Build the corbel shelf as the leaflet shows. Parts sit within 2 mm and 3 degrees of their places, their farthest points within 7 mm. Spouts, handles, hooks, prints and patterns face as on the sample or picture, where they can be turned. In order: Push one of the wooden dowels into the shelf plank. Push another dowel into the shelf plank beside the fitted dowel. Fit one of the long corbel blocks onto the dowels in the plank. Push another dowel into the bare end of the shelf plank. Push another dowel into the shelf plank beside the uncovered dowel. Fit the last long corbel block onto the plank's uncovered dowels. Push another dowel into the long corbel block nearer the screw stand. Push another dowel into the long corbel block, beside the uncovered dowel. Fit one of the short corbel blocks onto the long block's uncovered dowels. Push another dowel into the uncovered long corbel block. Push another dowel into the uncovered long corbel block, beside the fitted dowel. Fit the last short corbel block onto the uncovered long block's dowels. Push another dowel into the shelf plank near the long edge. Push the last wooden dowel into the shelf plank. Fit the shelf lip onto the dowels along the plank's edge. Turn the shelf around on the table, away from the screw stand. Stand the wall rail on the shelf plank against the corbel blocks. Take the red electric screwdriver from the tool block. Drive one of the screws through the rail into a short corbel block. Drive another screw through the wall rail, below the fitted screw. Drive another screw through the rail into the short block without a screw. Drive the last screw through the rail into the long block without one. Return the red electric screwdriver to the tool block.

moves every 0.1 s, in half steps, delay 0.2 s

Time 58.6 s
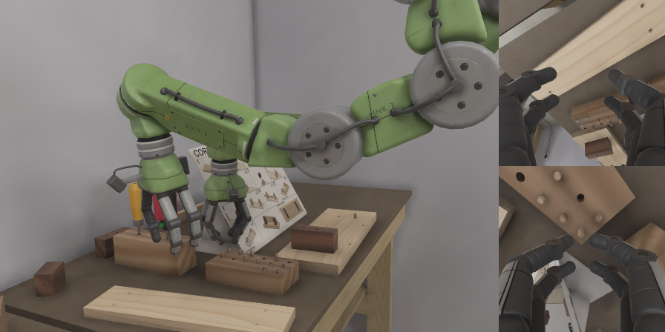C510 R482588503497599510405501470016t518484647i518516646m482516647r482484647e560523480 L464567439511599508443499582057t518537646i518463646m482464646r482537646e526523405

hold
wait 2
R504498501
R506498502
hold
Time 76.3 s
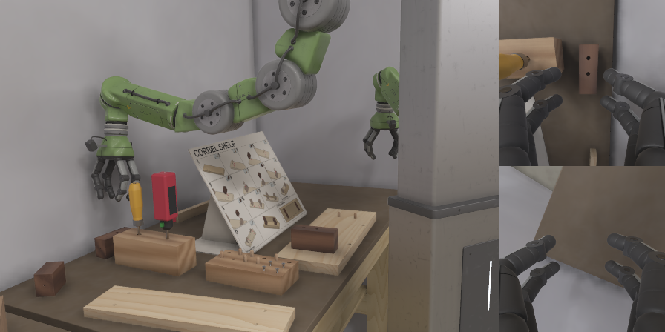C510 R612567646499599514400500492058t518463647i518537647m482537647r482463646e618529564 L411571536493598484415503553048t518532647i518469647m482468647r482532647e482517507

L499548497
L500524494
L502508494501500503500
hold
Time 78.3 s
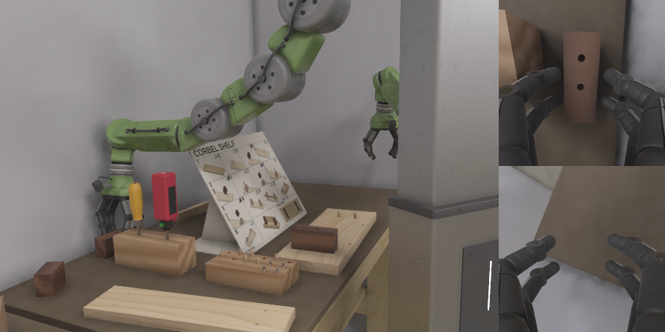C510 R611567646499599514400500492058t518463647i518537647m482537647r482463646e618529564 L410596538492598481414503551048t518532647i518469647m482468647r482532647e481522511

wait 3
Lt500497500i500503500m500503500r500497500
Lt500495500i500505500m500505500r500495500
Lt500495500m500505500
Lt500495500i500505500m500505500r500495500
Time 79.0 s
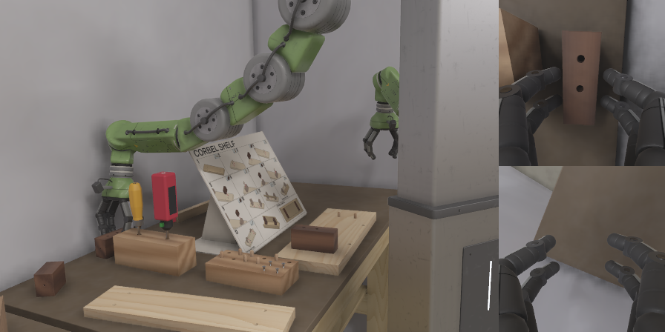C510 R611567646499599514400500492058t518463647i518537647m482537647r482463646e618529564 L410597538492598481414503551045t518531647i518469647m482469647r482531647e480522511

Lt500495500i500505500m500505500r500495500
Lt500495500i500505500m500505500r500495500
Lt500499500i500501500m500501500r500499500
Lt500477491i500533486m500533486r500468486
Lt500458474i500556459m500556459r500444460
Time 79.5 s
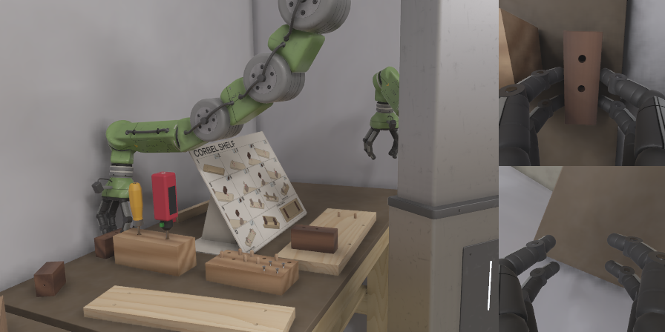C510 R612567646499599514400500492058t518463647i518537647m482537647r482463646e618529564 L410596538492598481414503551035t518525647i518474647m482474647r482525647e480522511

Lt500448457i500563434m500563434r500437435
Lt500449458i500562435m500562435r500438436
L503492499t500450460i500562437m500562437r500439438
L503486499i500562439m500562440
L504474500t501449460i500561442m500561444r500438440
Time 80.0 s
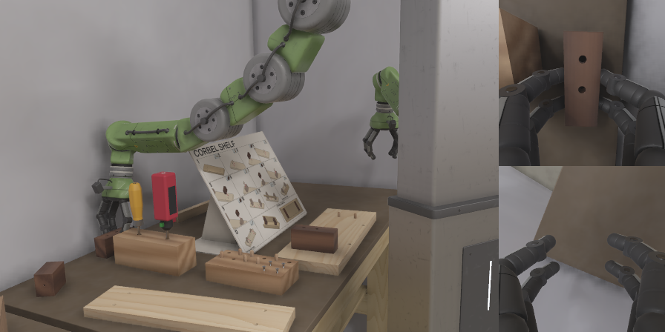C510 R611567646499599514400500492058t518463647i518537647m482537647r482463646e618529564 L410597538492598481414503551030t518523645i518477644m482477644r482523645e480522511

L507460503502500501500
L524440516509504505500
L542422531515508510500
L556416538519510512500
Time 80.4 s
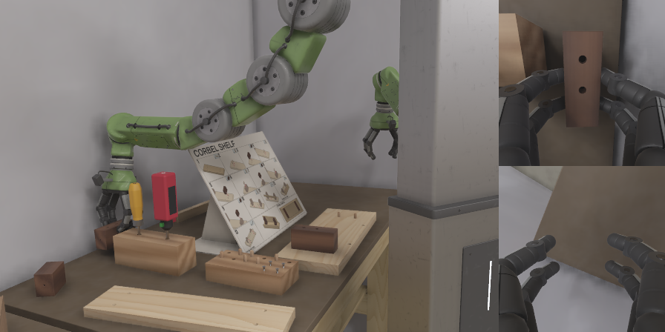C510 R611567646499599514400500492058t518463647i518537647m482537647r482463646e618529564 L410590539491598482414501552030t520523644i518477643m482478643r482524644e482522510

L560418544520512514500
L561424547520514516500
L561426547520514516500
L560424544518516515500
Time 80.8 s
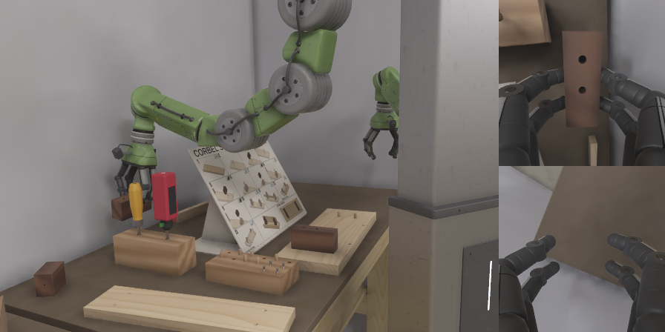C510 R612567646499599514400500492058t518463647i518537647m482537647r482463646e618529564 L422573548479598498420484558030t520523644i518477643m482478643r482524644e494528506

L561424542513516516500
L562422541510516519500
L562422539507518520500
L564420535503520520500
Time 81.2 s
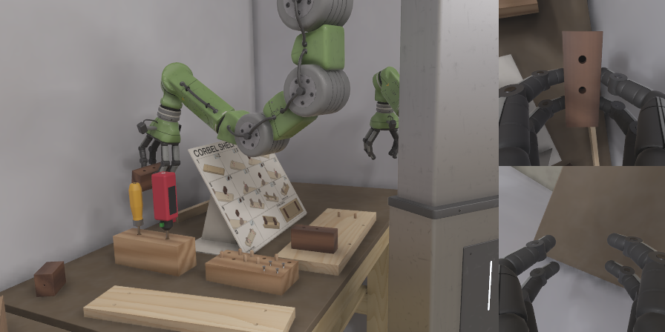C510 R612567646499599514400500492058t518463647i518537647m482537647r482463646e618529564 L434557558468594512430468563030t520523644i518477643m482478643r482524644e505530503

L565420531498520521500
L568422528493522519500
L571426527490522515500
L578434525487524512500
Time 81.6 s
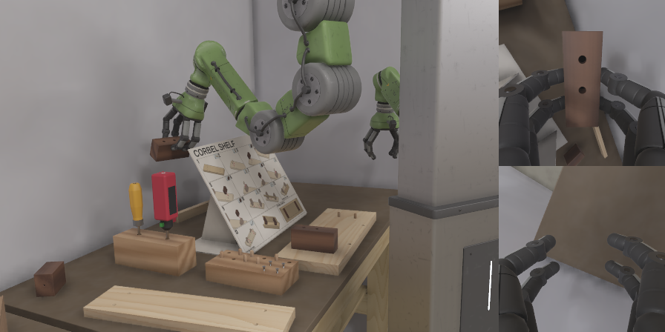C510 R612567646499599514400500492058t518463647i518537647m482537647r482463646e618529564 L448539566455587519446457572030t520523644i518477643m482478643r482524644e513529503

L584444526486526510500
L593458525487526506500
L598470524487526501500t497450462m501561445r501438440
L601482521488526498500
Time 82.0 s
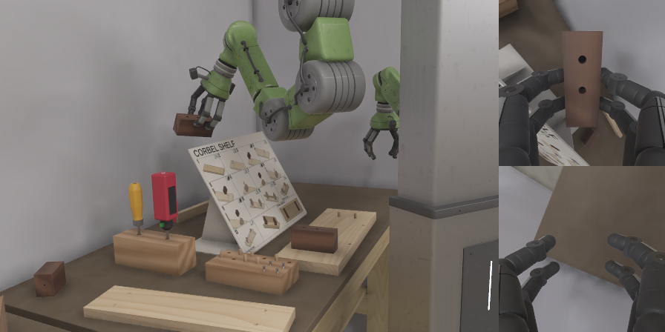C510 R612567646499599514400500492058t518463647i518537647m482537647r482463646e618529564 L465526572451585519464460585030t520523644i518477643m482478643r482524644e520523505

L602494519491524495500
L603504516491524495500t504449462i501561444
L602514513494522493500
L602522509494520493500
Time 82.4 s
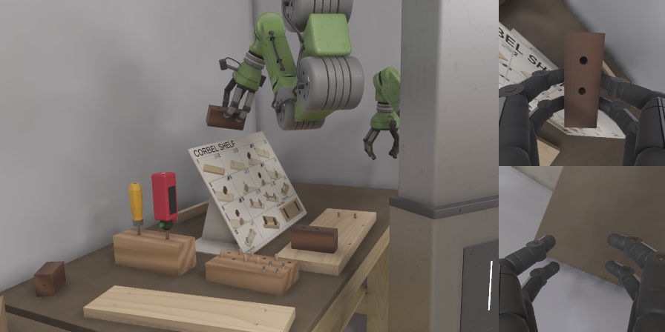C510 R612567646499599514400500492058t518463647i518537647m482537647r482463646e618529564 L487523577456587521480467592030t514523643i518477643m482477643r482523643e526517505

L599530504496518494500t499450464i500562443m500562444r500439442
L599538499498516493500
L596542496498516495500
L593546493496516494500e515514482
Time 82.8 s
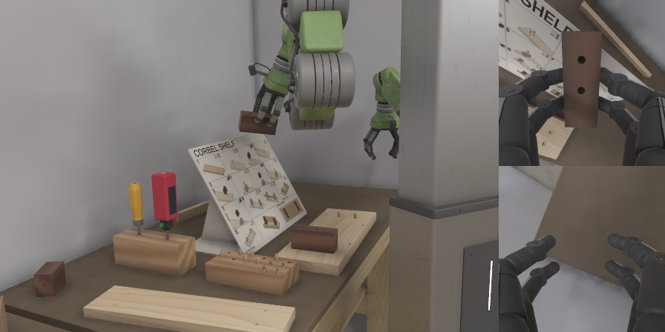C510 R612567646499599514400500492058t518463647i518537647m482537647r482463646e618529564 L510529579462589524493471596030t520522642i518476643m482477643r482523643e532517502

L589550491496514494500e512508479
L588554489495514496500e511512483
L588558489494514498500e513516488
L586562488493516497500e513520494
